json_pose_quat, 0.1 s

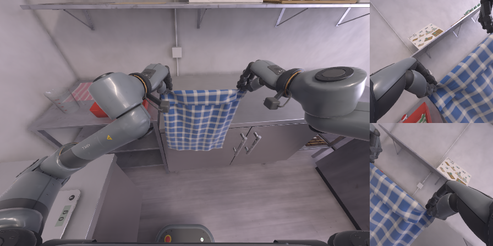R 521 -196 343, 58 17 -80, 77 23 60, 0, tips 13 38 124, 24 49 124, 6 51 124, -13 48 121. L 524 62 331, 58 -17 -80, -77 23 -60, 0, tips 16 -37 124, 24 -49 125, 6 -50 125, -13 -47 121. Base. Head 0 46. Camera 130 0 558, 70 0 -72, 0 -100 0
{"right": {"position": [0.521, -0.196, 0.343], "rotation": [0.189, 0.566, 0.761, 0.254], "gripper": 0.000, "thumb": [0.013, 0.038, 0.124], "index": [0.024, 0.049, 0.124], "middle": [0.006, 0.051, 0.124], "ring": [-0.013, 0.048, 0.121]}, "left": {"position": [0.524, 0.062, 0.331], "rotation": [0.190, -0.566, 0.761, -0.254], "gripper": 0.000, "thumb": [0.016, -0.037, 0.124], "index": [0.024, -0.049, 0.125], "middle": [0.006, -0.050, 0.125], "ring": [-0.013, -0.047, 0.121]}, "base": [0.000, 0.000, 0.000], "head": [0.002, 0.800]}

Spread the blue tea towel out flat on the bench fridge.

{"right": {"position": [0.533, -0.197, 0.317], "rotation": [0.179, 0.572, 0.763, 0.240], "thumb": [0.022, 0.075, 0.105], "index": [0.022, 0.030, 0.114], "middle": [0.006, 0.041, 0.119]}, "left": {"position": [0.536, 0.061, 0.305], "rotation": [0.184, -0.572, 0.762, -0.242], "thumb": [0.022, -0.073, 0.105], "index": [0.022, -0.027, 0.113], "middle": [0.006, -0.039, 0.118], "ring": [-0.013, -0.048, 0.121]}, "head": [0.005, 0.799]}
